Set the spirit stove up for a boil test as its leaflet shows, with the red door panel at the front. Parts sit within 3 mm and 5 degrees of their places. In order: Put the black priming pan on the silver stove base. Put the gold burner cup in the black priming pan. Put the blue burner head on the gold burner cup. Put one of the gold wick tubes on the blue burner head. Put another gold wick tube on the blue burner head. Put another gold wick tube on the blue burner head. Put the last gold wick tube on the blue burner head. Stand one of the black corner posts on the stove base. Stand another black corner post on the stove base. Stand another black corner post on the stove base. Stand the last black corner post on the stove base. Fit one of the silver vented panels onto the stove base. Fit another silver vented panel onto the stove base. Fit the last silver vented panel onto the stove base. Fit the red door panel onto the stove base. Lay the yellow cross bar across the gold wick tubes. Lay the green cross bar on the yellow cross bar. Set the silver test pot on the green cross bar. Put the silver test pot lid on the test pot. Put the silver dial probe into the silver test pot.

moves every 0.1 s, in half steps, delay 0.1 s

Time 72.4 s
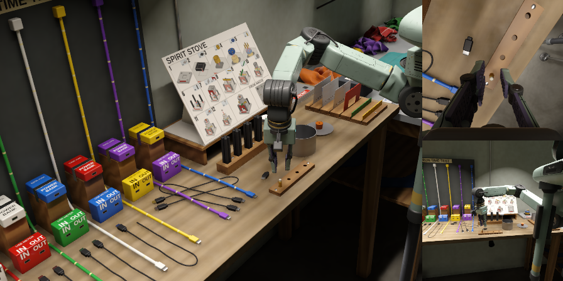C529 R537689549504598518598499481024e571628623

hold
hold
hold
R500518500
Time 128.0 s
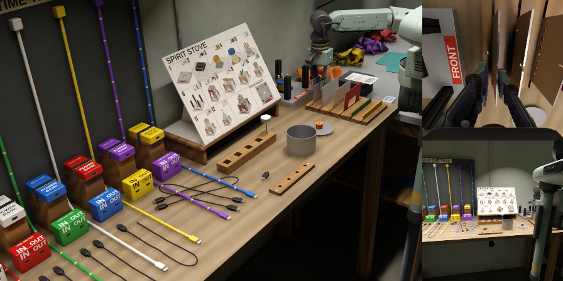C529 R590688684500600500576500435013e680634676

hold
R500478500
R498456499
R492432504
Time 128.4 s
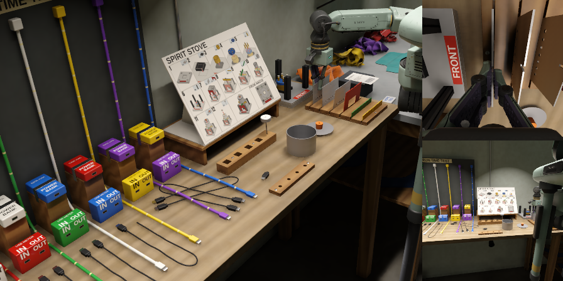C529 R590687684500600500576500435001e680633676

R483416512
R465402526
R448396539
R433404549
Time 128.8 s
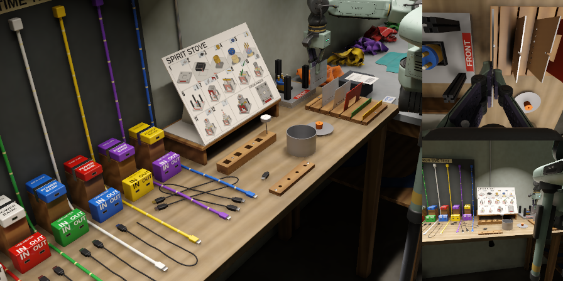C529 R586670687500600500576500435001e674626675

R424420558
R411448565
R401480571
R396504574
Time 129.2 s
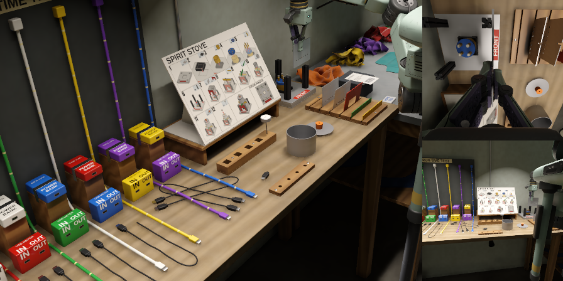C529 R570653698500600499576499435001e652620676

R396514572
R411518561
R427520550
R455522533
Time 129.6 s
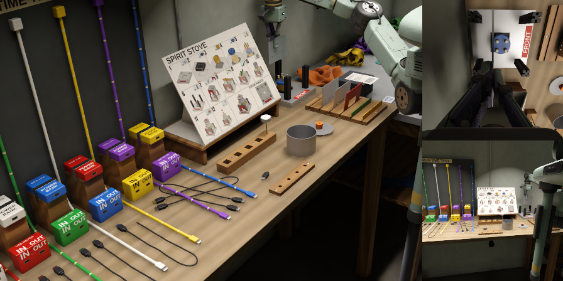C529 R550654713500600499576499435001e624624674

R478522516
R494514508
R498506503
hold
